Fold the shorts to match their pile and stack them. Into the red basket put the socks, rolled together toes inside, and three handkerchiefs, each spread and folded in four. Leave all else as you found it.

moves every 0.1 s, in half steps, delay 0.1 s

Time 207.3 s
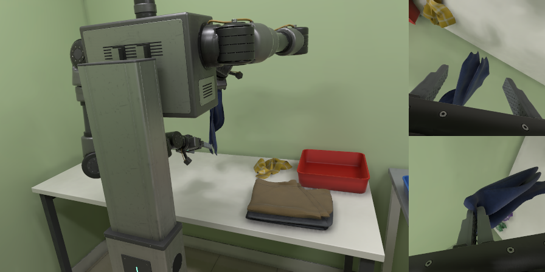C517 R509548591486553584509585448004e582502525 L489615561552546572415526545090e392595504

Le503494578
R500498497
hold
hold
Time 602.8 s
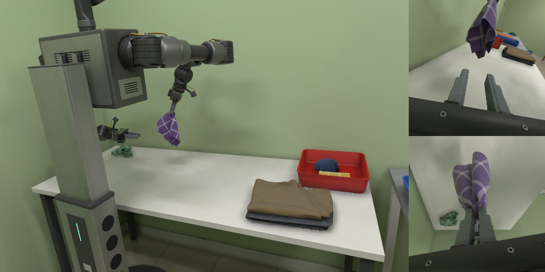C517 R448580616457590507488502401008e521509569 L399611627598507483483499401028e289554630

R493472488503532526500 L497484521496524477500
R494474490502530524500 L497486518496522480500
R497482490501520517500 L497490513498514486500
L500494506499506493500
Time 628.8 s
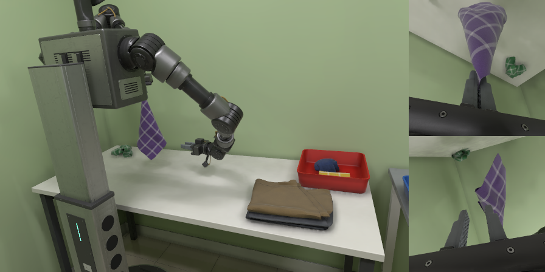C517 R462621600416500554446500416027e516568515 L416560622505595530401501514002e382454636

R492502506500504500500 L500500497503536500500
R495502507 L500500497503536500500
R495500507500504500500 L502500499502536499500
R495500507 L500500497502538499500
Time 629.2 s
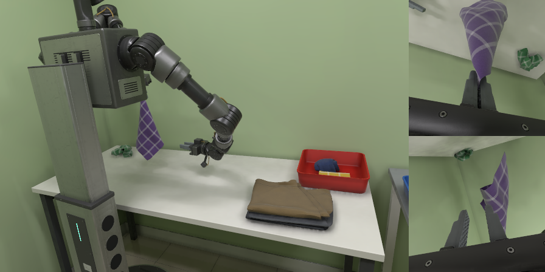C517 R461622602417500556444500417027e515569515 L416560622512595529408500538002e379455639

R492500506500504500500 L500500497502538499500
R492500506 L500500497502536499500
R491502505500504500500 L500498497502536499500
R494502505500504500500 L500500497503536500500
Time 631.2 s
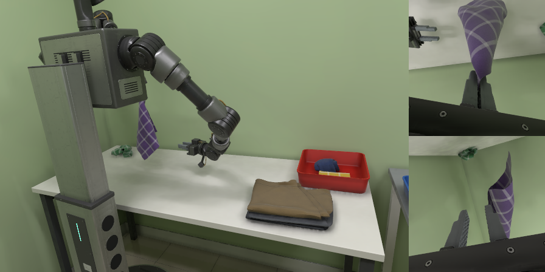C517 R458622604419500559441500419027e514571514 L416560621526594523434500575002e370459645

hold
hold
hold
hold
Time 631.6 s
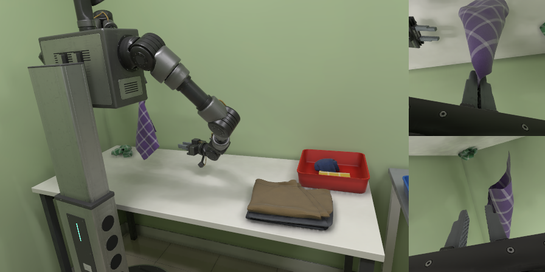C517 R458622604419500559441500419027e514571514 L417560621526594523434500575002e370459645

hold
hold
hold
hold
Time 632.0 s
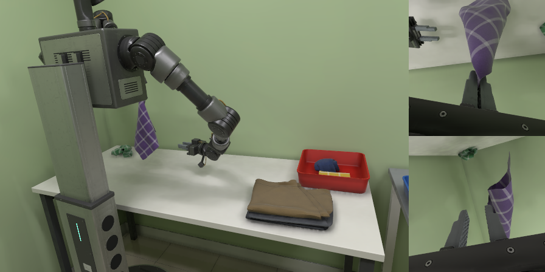C517 R458622604419500559441500419027e514571514 L416560621526594523434500575002e370459645

hold
hold
hold
hold
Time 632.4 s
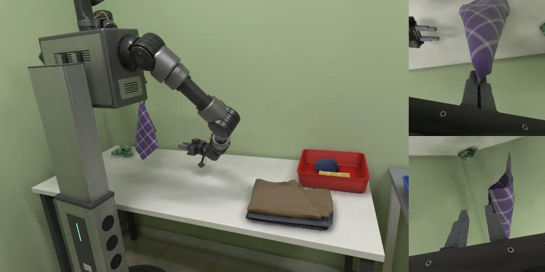C517 R458622604419500559441500419027e514571514 L416560621526594523434500575002e370459645

hold
hold
hold
R467480517501496502500
R436460536503490503500
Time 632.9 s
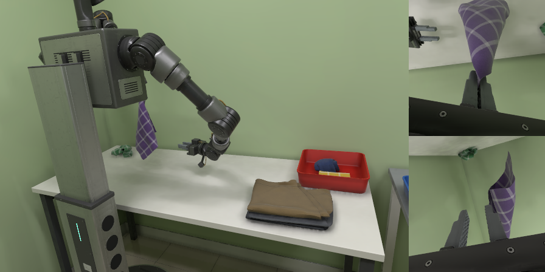C517 R457621605419499559441500419027e513571515 L417560621526594523434500575002e370459645

R413444549504488505500
R413446549502488506500
R415446548502488506500
R421450543504488505500
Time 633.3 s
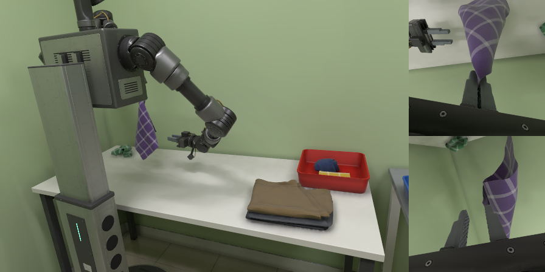C517 R440611614415495552448499414027e510573524 L416560621526594523434500575002e370459645

R448466528503492503500
hold
hold
hold
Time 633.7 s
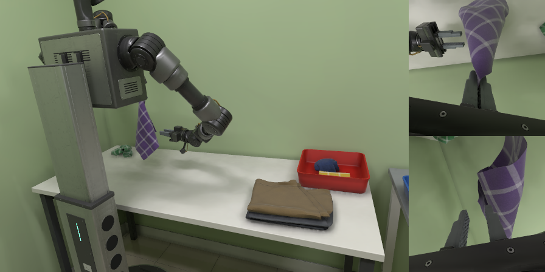C517 R433606618413493549451500413027e507573529 L416560621526594523434500575002e370459645

hold
hold
hold
hold
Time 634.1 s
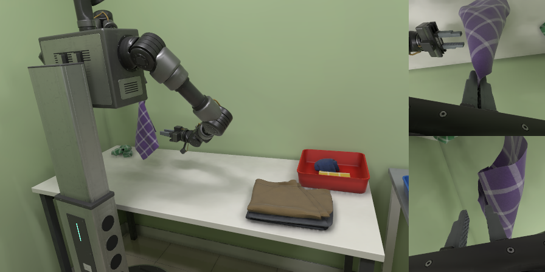C517 R433606618413493549451500413027e507573529 L416560621526594523434500575002e370459645

R485500507
R473498515
R466498521
R468500521
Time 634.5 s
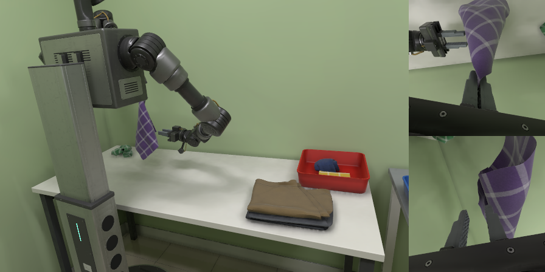C517 R430606620413493549451500413027e505574531 L417560621526594523434500575002e370459645

R467500520
R467500520
R467498520
R470498517
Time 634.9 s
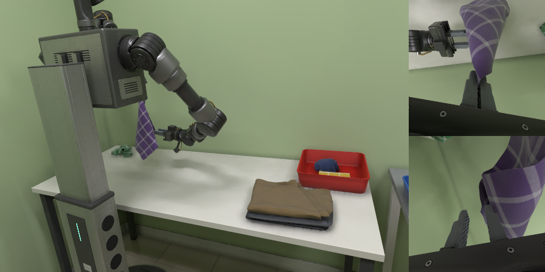C517 R424606624413493549451500413027e502575534 L416560621526594523434500575002e370459645

R479498512
R491500505
hold
hold
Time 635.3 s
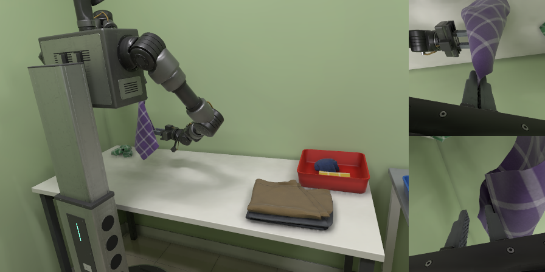C517 R420606626413493549451500413027e499576537 L416560621526594523434500575002e370459645

hold
hold
hold
hold
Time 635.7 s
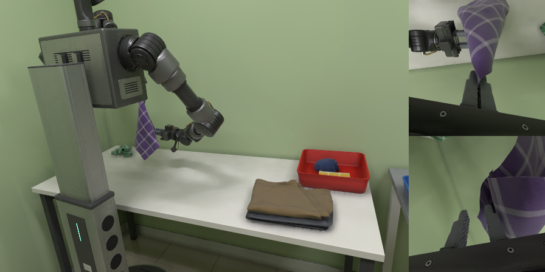C517 R420606626413493549451500413027e499576537 L416560621526594523434500575002e370459645

hold
hold
hold
hold
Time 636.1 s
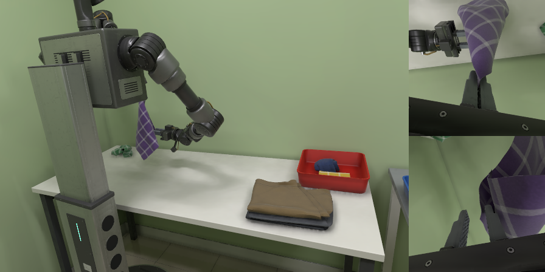C517 R420606626413493549451500413027e499576537 L416560621526594523434500575002e370459645

hold
hold
hold
hold
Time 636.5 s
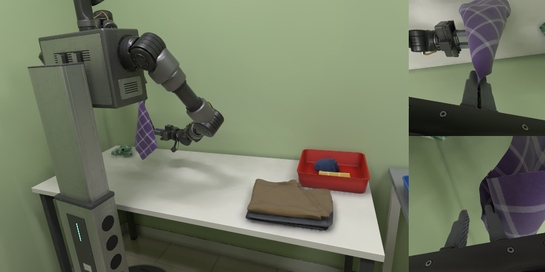C517 R420606626413493549451500413027e499576537 L416560621526594523434500575002e370459645

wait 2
R494502505500500500493
R492502509
R492502509
hold
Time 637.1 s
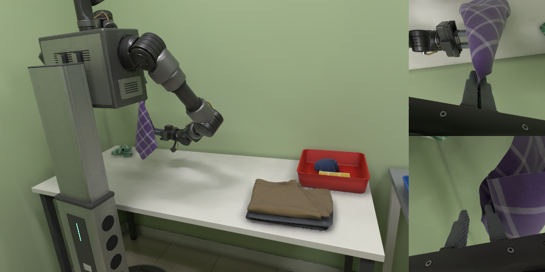C517 R419606627413493549451500413020e498576538 L416560621526594523434500575002e370459645

hold
hold
hold
hold
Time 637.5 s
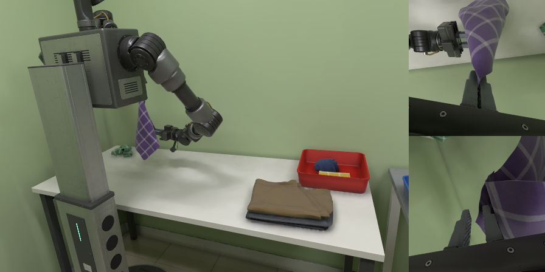C517 R419606627413493549451500413020e498576538 L416560621526594523434500575002e370459645

hold
R500500500500500500480
hold
hold
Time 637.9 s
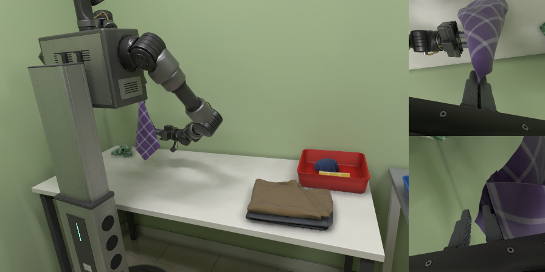C517 R419606627413493549451500413019e498576538 L416560621526594523434500575002e370459645

hold
hold
hold
hold
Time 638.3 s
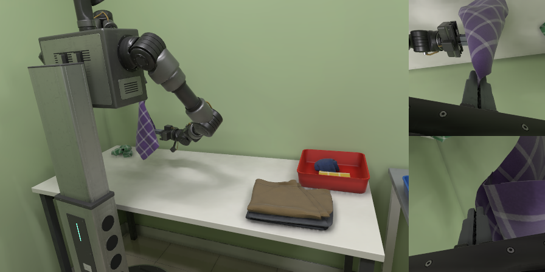C517 R419606627413493549451500413002e498576538 L416560621526594523434500575002e370459645

hold
hold
hold
hold
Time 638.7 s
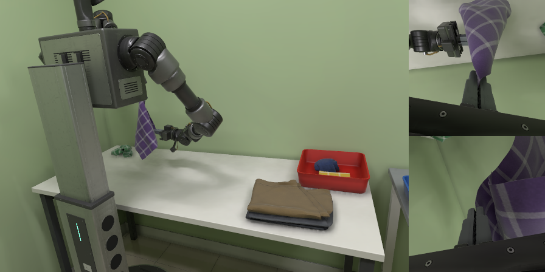C517 R419606627413493549451500413002e498576538 L416560621526594523434500575002e370459645

hold
hold
hold
hold
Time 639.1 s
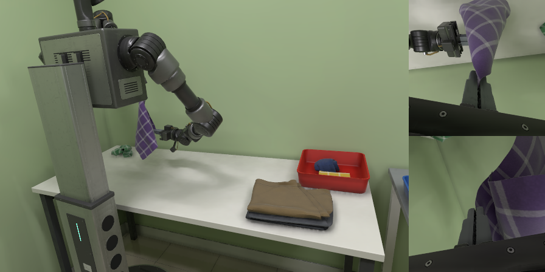C517 R419606627413493549451500413002e498576538 L416560621526594523434500575002e370459645

hold
hold
hold
hold
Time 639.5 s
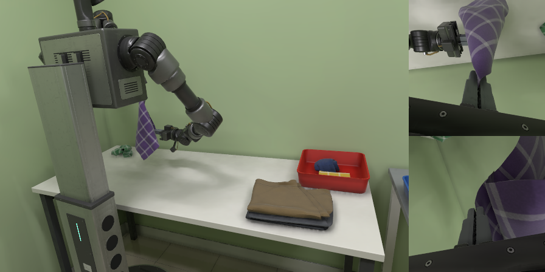C517 R419606627413493549451500413002e498576538 L416560621526594523434500575002e370459645

hold
hold
hold
R502498499 L496500501498498501500
R506492495498496491500 L484510506492488506500e488502505
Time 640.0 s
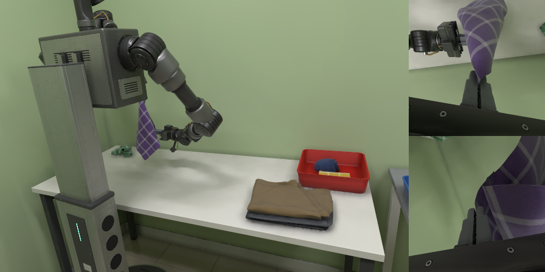C517 R419606627413493549451500413002e498576538 L416560621526594523434500575002e370459645

R514486491493492482500e545468507 L469522513485478510500e474510516
R521482490489490478500e556456513 L460528515480472514500
R524480491489488478500 L457528518478470514500
R521480490489488478500 L457528518476470515500
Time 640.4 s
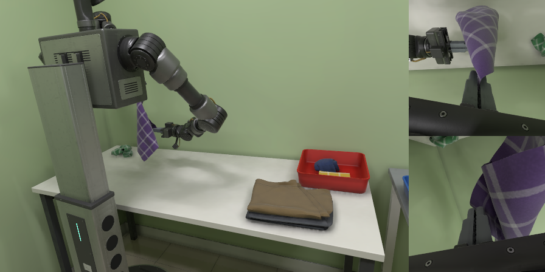C517 R422604626411505545455500411002e507569540 L411564623516597516423502564002e364462649

R522480489491488476500 L459528516478470514500
R521480490492488478500 L460528515479470515500
R522482489490488479500 L460526515479470515500
R522480489489488478500 L460526515479470515500
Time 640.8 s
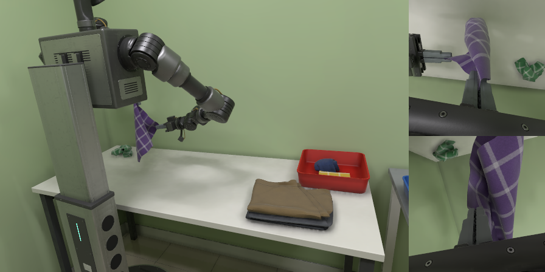C517 R426600624410520538462501408002e513563542 L404569626506600505413503549002e358467653

R522482489489490478500 L462524514480472514500
R513486494494492487500 L474516509488480510500
R506496495498496494500
hold
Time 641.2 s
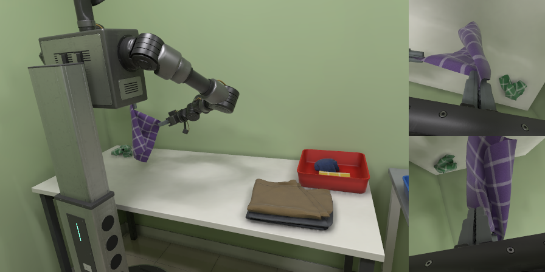C517 R430597622411534530468500405002e518554546 L396573629497600492405500531002e351472656

hold
L502500499
hold
R500496500500496497500 L497504503496498498525
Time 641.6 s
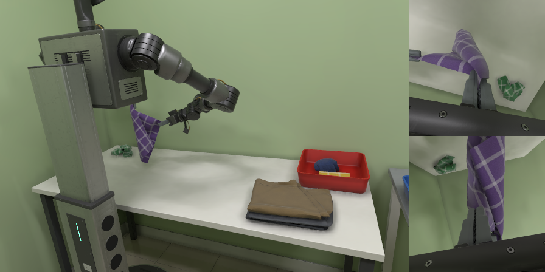C517 R430597622411534530468500405002e518554546 L397573628497600492405499531002e351472656

R502488496501486489500 L493512504487488497500
R505478493502476480500 L490520503479480500500
R508474494501472476500 L488526505474476501500
R508474494501472473500 L488526505473476499500
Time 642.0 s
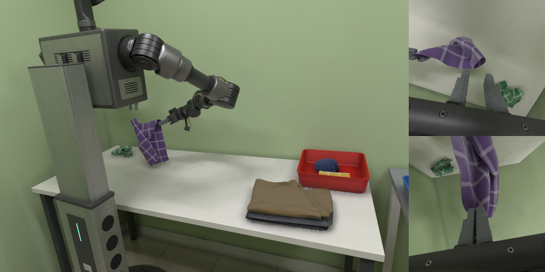C517 R431594621412542521478503402002e520546552 L395576629498598482403502523027e345478659

R508474491502472475500 L488526505473476499500
R509474489502470475500 L490524503475476498500
R509474489501470476500 L490522503476474499500
R511474491499472474500 L490522503476474499500e460534505
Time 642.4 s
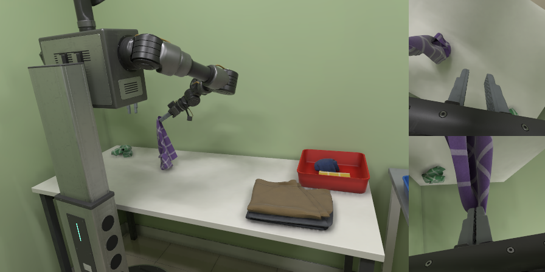C517 R433590620417555507496507400002e520537560 L393581630503594467400505508027e338484661

R511476491499472474500 L488524505473476499500
R515474493502472475500 L490524506473476499500
R514474491502472475500 L491524505473476499500
R514474491502472475500 L492522506476476499500
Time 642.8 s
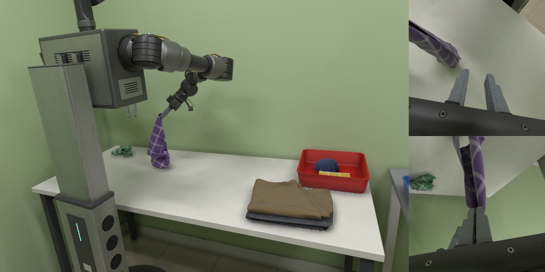C517 R435585618427568493516506401002e517524570 L391585631510587452401506489027e330492661

R514474491502472475500 L491522505475476498500
R512474493501472476500 L491522505475476498500
R512472493501472476500 L491522505473476499500
R512476493502472477500 L494522505476476499500
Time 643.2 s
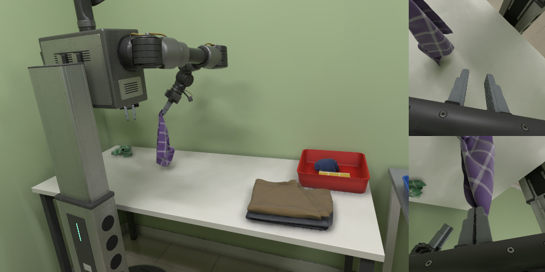C517 R438579616444580480537503407002e509508580 L390590632521576438404503471027e322502661

R510478494509470482500 L501524502479478494500
R508484491511468488500 L509524498484482490500
R507484489511466491500 L513522494485484489500
R507486489509466492500e479454515 L513524494485484489500
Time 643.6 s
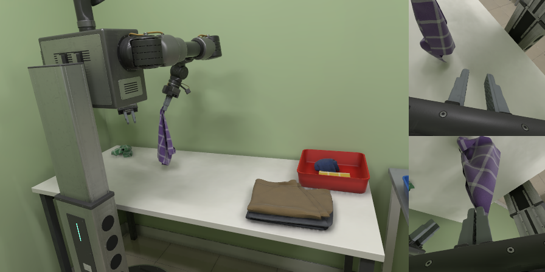C517 R440575615458587475556503417002e504499584 L390595633533566432410501457027e317511659

R506484492512466493500e478442511 L513524494485482489500
R506484492512466493500e478440508 L510524497485482489500
R505484493512466493500 L509524495485484489500
R505484493512466493500 L510524497484484487500
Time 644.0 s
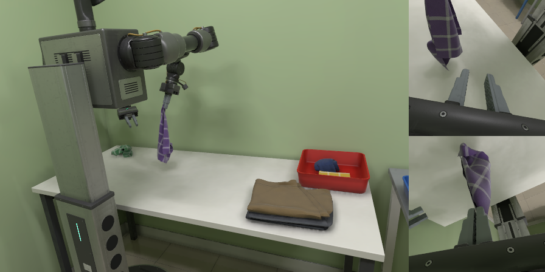C517 R441573613468591473571505430002e501491585 L392599632544557431414503448027e314517658

R508484494512468493500 L512524495485482489500
R506486492509472492500 L512520498487484490500
R503492495506484495500 L506510498
hold
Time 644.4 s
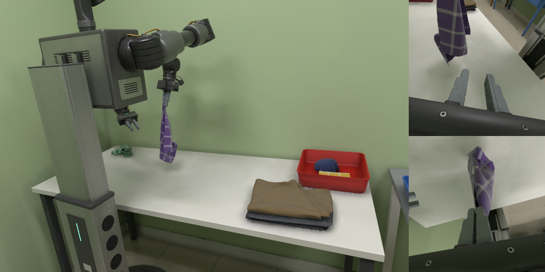C517 R442570612479594475586505449002e497483586 L394604631556545431421503438027e310527655

hold
hold
R503498500500498500500 L502502499499498498500
R503494497503486497500 L504510499495494494500
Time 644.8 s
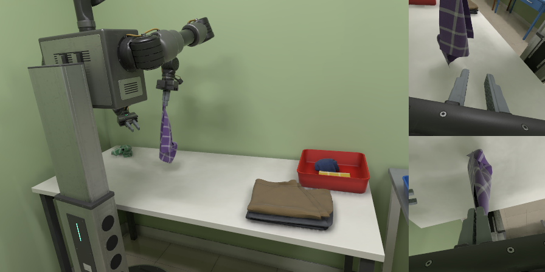C517 R442570612480595475586505450002e497483586 L395604631557545431422503438027e310527654

R503488495509474495500 L507518496489488491500
R503484495512468493500 L509522498487484490500
R505484493512466493500 L509522498485482489500
R506484495511466491500 L512524498485482489500
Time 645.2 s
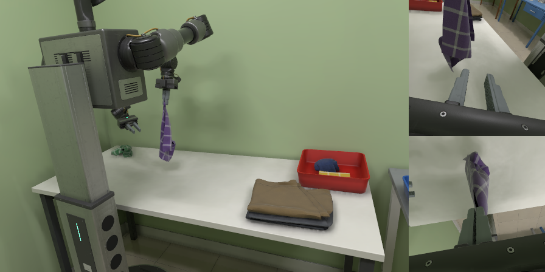C517 R443567611487597478594505465002e495478586 L396607631564537433427503432027e308535651

R508484494512466493500 L510524497484484487500
R506484495512466493500 L512524498485484489500
R506484495512466493500 L512522498485484489500
R503488495509466495500 L510518497489486491500
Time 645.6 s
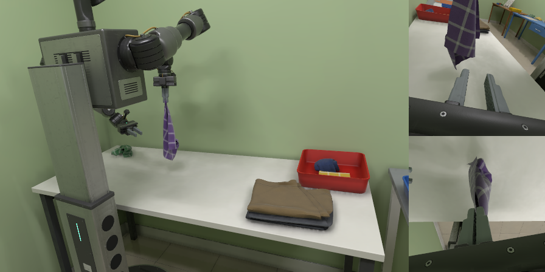C517 R444565610495598483599502485002e493474586 L398612630573526437434501425027e307542647

R502492496504464499500 L509514495494488492500
R502496496501464502500 L509512495495490494500
R503498497501462502500 L509512495495492494500
R505498496501464502500e490482498 L509510495495492494500
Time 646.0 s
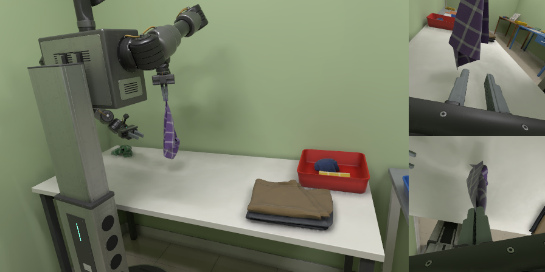C517 R445563609501599487599501513002e491469586 L400615630580517442441500419027e306550642

R503496497503464500500 L509510495496492493500
R502496496503462500500 L508512494496492493500
R500496494501462502500 L508510494496492493500
R502496496501462502500 L509510495496492495500
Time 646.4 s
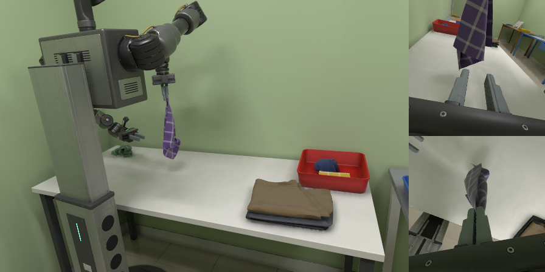C517 R445562609504599489593501538002e489466585 L402617629583512446445501416027e306555639

R503496497501462502500 L510510497496492495500
R503498497503464500500 L509512495496492493500
R503496497503464500500 L508512494496492493500
R502496496503462500500 L508510494496492493500
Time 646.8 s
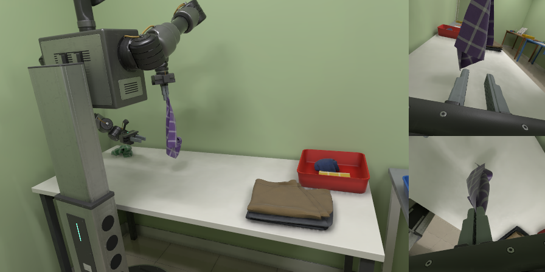C517 R446562608505599491582501558002e489465585 L403619628586508449449500414027e306558636

R500496497501462502500 L507510496495492494500
R502496496500462500500 L507510496495492494500
R503496497500466500500 L507512496496494495500
R502498499500478500500 L506506498499496496500
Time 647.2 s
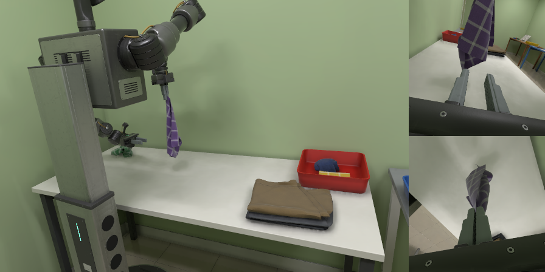C517 R446561608507600494562500579002e488462584 L405622627589502454454500411027e307564632

R500500500501490502500
L500500500
hold
hold
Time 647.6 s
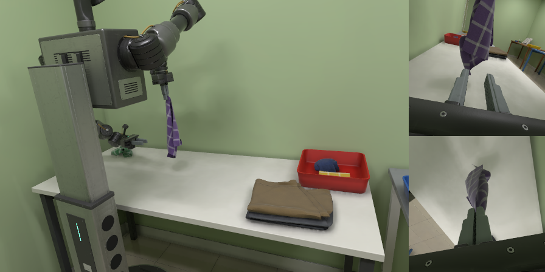C517 R446561608507600495556500583002e488462584 L405622627589500455455500411027e307565631

hold
hold
hold
hold
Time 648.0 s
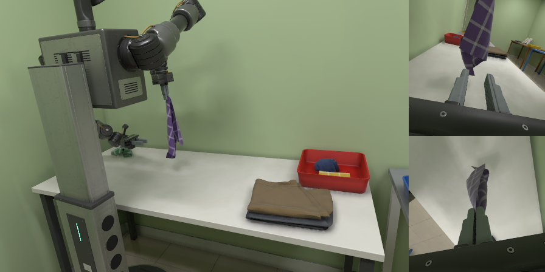C517 R446561608507600495556500583002e488462584 L405622627589500455455500411027e307565631

hold
hold
hold
hold
